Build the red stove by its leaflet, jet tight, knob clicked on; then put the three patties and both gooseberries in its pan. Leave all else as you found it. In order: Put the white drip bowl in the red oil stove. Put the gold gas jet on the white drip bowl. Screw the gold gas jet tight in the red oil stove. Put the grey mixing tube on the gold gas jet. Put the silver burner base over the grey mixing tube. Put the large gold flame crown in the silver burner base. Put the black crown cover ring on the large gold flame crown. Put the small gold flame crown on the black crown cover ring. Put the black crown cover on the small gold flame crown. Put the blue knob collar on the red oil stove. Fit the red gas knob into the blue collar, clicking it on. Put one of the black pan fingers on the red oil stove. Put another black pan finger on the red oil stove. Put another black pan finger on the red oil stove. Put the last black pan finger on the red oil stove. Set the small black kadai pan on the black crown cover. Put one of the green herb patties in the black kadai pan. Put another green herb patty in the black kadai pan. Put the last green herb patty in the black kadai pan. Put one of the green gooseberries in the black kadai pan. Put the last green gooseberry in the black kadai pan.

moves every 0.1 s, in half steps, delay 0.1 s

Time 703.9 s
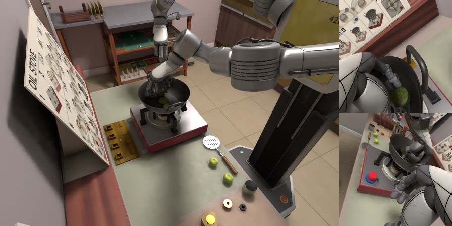C544 R496626477500600501501501400046t514520634i526582635m507582635r489544571e553526541 L494634420500600500590500544037t514476635i525423636m507423636r489455565e554562351

R508496491 L502492499t500501499i500499500m500499499
R513492476500498500500 L502484499t500501500i500498500m500498500
R525486452500494500500 L504464499t499505500i500495500m500495500
R537480426500492500500 L506438498t499507500i500492500m500492500r500501503e497448497
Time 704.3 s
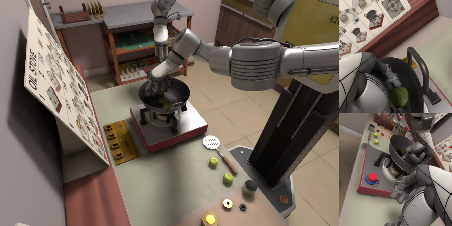C544 R497625475500600501501501400046t514520634i526582635m507582635r489544571e553526540 L494633420500600500590500544040t514477634i525422636m507421636r489455565e554561351

R544476410500490500500e486506496 L510422487500502500500r500501504e498436486
R548476405498490501500e471508485 L519424470500504500500r500501504e501446465
R548476402498490501500 L533442449500506500500r500500503e508458438
R548476399500488500500 L544458426500508500500m499500500
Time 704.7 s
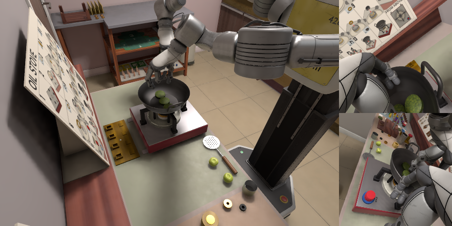C544 R505621457500600501508501400046t514520634i526582635m507582635r489544571e550527539 L496619417500600500590500543054t513484634i525414636m507414636r489456569e554550346

R549482400499488498500 L553472411500510500500
R548488402497490500500 L554474407502510499500
R548494402498490501500 L556478408500510497500e536478404
R549496403498490501500 L555482411499510498500e542480407
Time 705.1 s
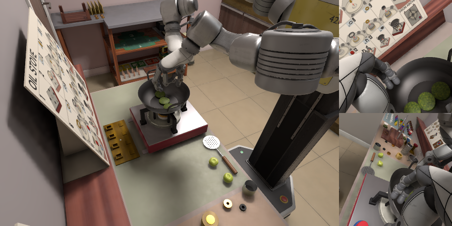C544 R514618436500600501516501401046t514520634i526582635m507582635r489544571e540530533 L505612400499600501593501537054t513484634i525414636m507414636r489456571e558544325

R542498420497492500500 L547488426499508498500e539486422
R527498448499494498500 L531496453
R518500469500494500500e475530479 L519500473499502498500
R516502476e483570496 L514500483499504498500
